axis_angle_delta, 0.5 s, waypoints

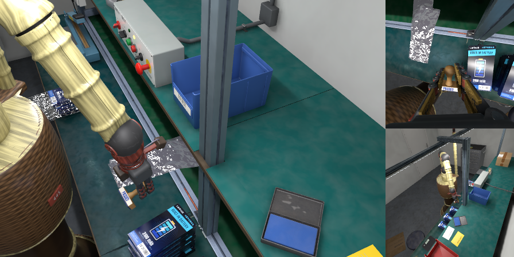R 423 94 215, -6 24 -97, 84 -52 -18, 27. Camera 750 -435 1044, -23 67 -71, 95 32 0

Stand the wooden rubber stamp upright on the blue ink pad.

position: 12.7 -5.9 15.1; rotation: 0.83 -0.55 0.08 24.3; gripper: 1.5
